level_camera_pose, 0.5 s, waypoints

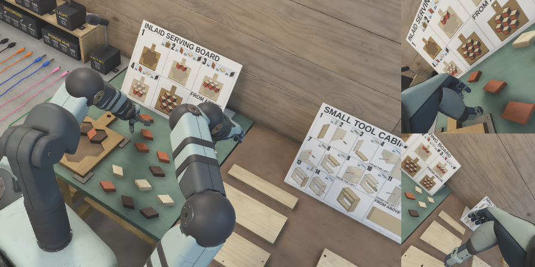R 138 811 711, 0 100 0, 67 0 74, 81, tips 13 -10 103, 18 89 104, 3 90 105, -11 90 102. L -120 1082 1019, 0 100 0, -17 0 -99, 24, tips 13 -14 104, 12 -65 105, 5 -36 62, -9 -34 56. Base. Camera 1145, 8 73 68, 99 -10 0
R534703428500600500567500574081t500500500i500500500m500500500r500500500 L470770505500600500483500401024t500500500i500500500m500500500r500500500 B500500500

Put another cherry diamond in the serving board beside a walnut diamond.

R535703428 L482771505500600500480500402024
